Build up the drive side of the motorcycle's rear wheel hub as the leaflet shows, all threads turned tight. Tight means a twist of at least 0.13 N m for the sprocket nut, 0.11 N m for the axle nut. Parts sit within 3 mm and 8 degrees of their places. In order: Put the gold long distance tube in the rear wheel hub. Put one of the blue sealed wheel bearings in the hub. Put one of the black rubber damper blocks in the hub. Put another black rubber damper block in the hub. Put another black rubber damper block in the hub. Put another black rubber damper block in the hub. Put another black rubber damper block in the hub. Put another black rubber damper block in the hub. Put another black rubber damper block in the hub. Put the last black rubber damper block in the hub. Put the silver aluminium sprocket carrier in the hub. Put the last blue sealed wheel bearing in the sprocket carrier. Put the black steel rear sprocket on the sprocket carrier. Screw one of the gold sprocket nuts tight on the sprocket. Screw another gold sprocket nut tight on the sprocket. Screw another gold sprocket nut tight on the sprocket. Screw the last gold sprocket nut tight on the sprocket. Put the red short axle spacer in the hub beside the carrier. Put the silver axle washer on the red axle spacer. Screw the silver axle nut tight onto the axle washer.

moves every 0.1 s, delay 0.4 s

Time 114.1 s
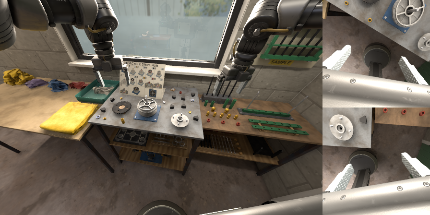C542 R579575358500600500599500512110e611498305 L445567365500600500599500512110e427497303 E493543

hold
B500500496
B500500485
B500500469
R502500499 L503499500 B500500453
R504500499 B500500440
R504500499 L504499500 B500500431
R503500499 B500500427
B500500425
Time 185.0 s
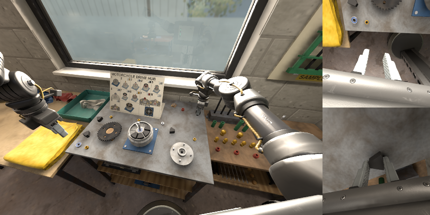C542 R572647397500600500541500591032e574559337 L399592313500600500593500463033e360510267 E493543

R452483478500502501500e506482499
R449483476500503501500e499484500
R448484477e490486501 L500500500
R448484476499503500500e483482501
R449485477499503500500e479484501
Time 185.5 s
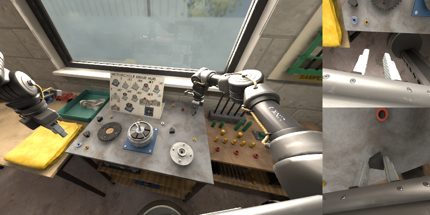C542 R556640390501600500543499590032e579551336 L399592313500600500593500463033e360510268 E493543

R447485476499503500500e474482500
R448484477500503500500
R448485476500503500500
R448484476500503500500e466486498
R449485476499502500500e464484496
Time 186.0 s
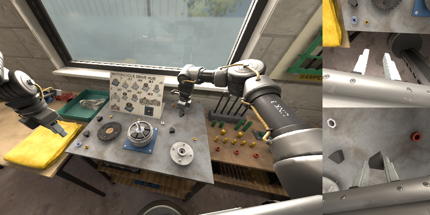C542 R528631377500600500548500588032e570542337 L399592313500600500593500463033e361509267 E493543

R449485476500502500500e462486495
R449486476500503500500e461485492
R448485477500503501500e459485490
R450487477
R452489478500502501500
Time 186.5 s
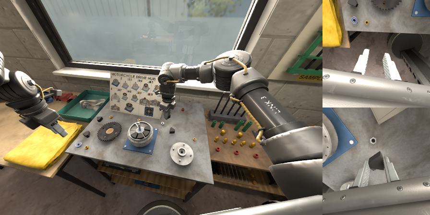C542 R505625367501600500551500586032e553536335 L399592313500600500593500463033e360510268 E493543

R458492481500502500500
R468495485
R479498491500501500500
R490501496
R497503498
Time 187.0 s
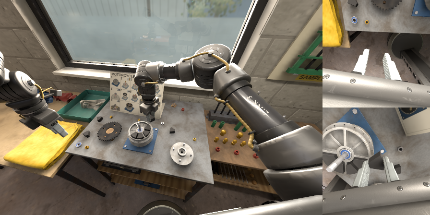C542 R479619355500600500555500583032e534532330 L399592313500600500593500463033e361510268 E493543

hold
hold
hold
hold
R500504500
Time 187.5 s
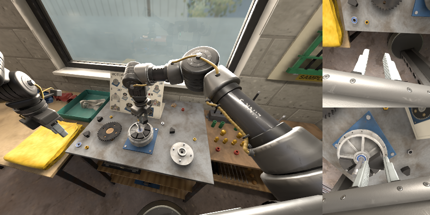C542 R475619353500600500556500583032e529533328 L399592313500600500593500463033e360510268 E493543

R501509500500499500500
R501513500
R501512500
R500511500
R501511499
R501509499
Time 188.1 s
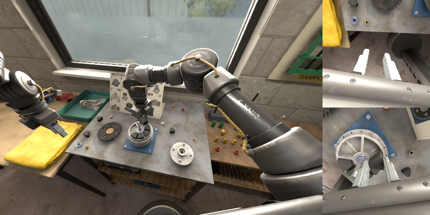C542 R475623354500600500555500583032e529535329 L399592313500600500593500463033e360510268 E493543

R501508499
R500506500
R500504500
R500502500
R500501500500500500510
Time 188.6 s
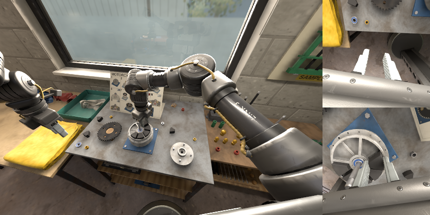C542 R476627353500600500555500583032e529538330 L399592313500600500593500463033e360510268 E493543

R500501500500500500507
hold
hold
hold
hold
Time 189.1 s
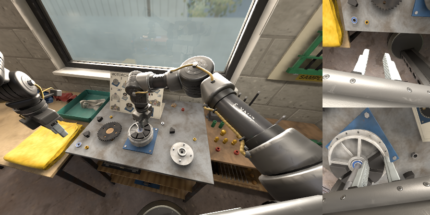C542 R475629353500600500555500583041e528539330 L399592313500600500593500463033e360510268 E493543

R502489501 L500504500500501500517
R505478502e506482499 L500508500
R518470500500501500500e522474503 L500507500
R534471496500502500500e536467505
R548474493500504500500e551468507
R555479490499504500500e557475506
R557482489499505500500e559483505
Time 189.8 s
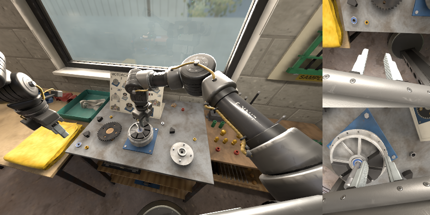C542 R478622354500600500555500583039e532534330 L399595313500600500592500462050e360511268 E493543

R557483489499505500500e559486502
R557483490500505500500e558484497
R557483489500505500500e555477490 L500501499
R557483489500505499500e553477486
R558483489499505499500e553481484
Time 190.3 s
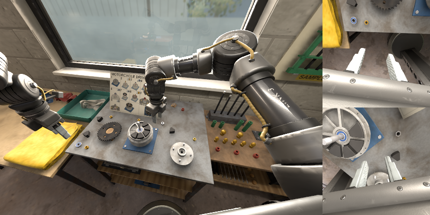C542 R500612350500600500560500580039e559522332 L399594313500600500592500462050e360511268 E493543

R558483489499506500500
R556483490499506500500
R556483490500505500500
R557483490500505499500e551491473
R557484489500505499500e546485467
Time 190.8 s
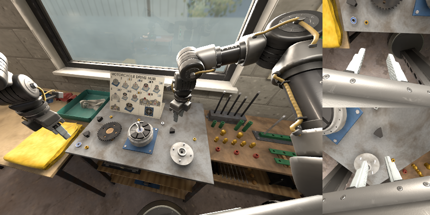C542 R529604345500600501567500574039e587513326 L399595313500600500592500462050e360511268 E493543

R557483489499505499500e544486464
R555484489499504500500e544494465
R553487490500504500500e541502468
R543494492500503499500e532505475
R531501495500502499500e521507484
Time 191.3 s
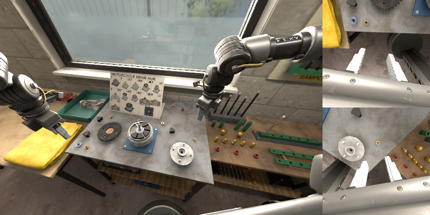C542 R556596339500600501574500568039e611508311 L399595313500600500592500462050e360511268 E493543

R515502498
R505501500
hold
hold
hold
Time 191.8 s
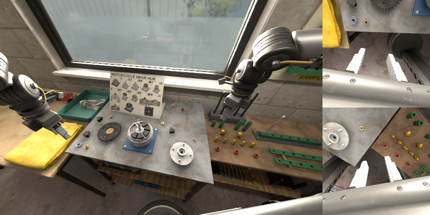C542 R577592335500600500577500564039e626510300 L399595313500600500592500462050e360511268 E493543

B500500495
B500500482
R500500499 B500500463
R502500499 L502499501 B500500446
L503499501500501500500 B500500439
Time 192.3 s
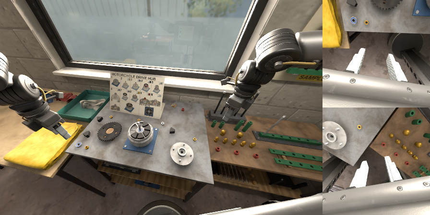C542 R578592335500600500577500564039e626510300 L399595313500600500592500462050e360511269 E493543

L503499501 B500500441
B500500452
B500500468
hold
R497499500 L497500498
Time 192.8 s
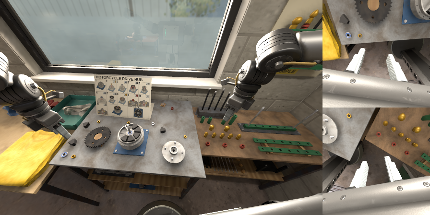C542 R578592335500600500577500564039e628510297 L399595314500600500592500461050e361511271 E493543

hold
hold
hold
hold
E512503
